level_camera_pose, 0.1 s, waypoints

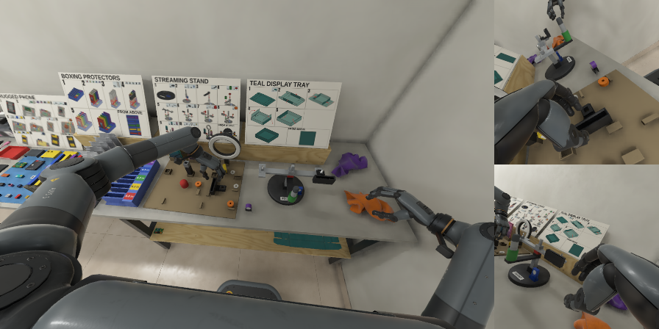R 441 527 259, -46 81 37, -19 -49 85, 36, tips 17 20 124, 26 73 125, 6 73 125, -15 73 121. L -161 637 452, -2 99 -15, -100 0 9, 38, tips 17 -19 123, 26 -74 125, 6 -74 124, -13 -40 67. Head 6 50. Camera 709, 0 77 64, 100 0 0
R610632315454581537481451585036t500500500i500500500m500500500r500500500 L460659363498599485400500509038t500500500i500500500m500500500r500500500 E500500

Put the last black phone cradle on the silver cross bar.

R610631315454581537481451585036 L460664363498599485400499509029t500495500i500505500m500504500r500500499 E498500
